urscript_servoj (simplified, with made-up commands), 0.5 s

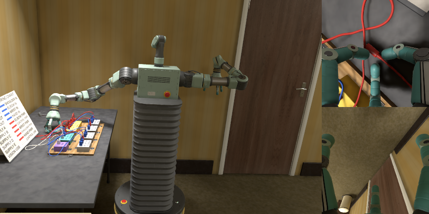R joints 97 101 -68 128 -133 148 151, 232 -474 308, 0 0 -100, 100 0 0, 142, tips 0 -82 147, 71 41 147, -71 41 147. L joints 48 40 114 81 -59 -86 143, -38 706 16, -51 -1 -86, 42 87 -25, 24, tips 0 20 132, 17 -10 133, -17 -10 132. Torso joints 347. Base. Camera -1734 145 719, 96 -10 -27, -8 -99 7
right: servoj([1.6866, 1.7545, -1.1855, 2.2424, -2.3166, 2.5907, 2.6310])
right: rq_move(0)
right: set_thumb([0.000, -0.082, 0.147])
right: set_index([0.071, 0.041, 0.147])
right: set_middle([-0.071, 0.041, 0.147])
left: servoj([0.8346, 0.6903, 1.9932, 1.4073, -1.0244, -1.5019, 2.4932])
left: rq_move(212)
left: set_thumb([0.000, 0.020, 0.132])
left: set_index([0.017, -0.010, 0.133])
left: set_middle([-0.017, -0.010, 0.132])
set_torso([0.347])
set_base([0.000, 0.000, 0.0000])

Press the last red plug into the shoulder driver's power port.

right: servoj([1.6865, 1.7543, -1.1848, 2.2435, -2.3169, 2.5915, 2.6315])
left: servoj([0.8139, 0.6878, 2.0152, 1.3813, -1.0221, -1.4830, 2.5054])
left: set_thumb([0.000, 0.020, 0.133])
left: set_index([0.017, -0.010, 0.132])
left: set_middle([-0.018, -0.010, 0.132])
set_base([0.000, 0.000, 0.0001])
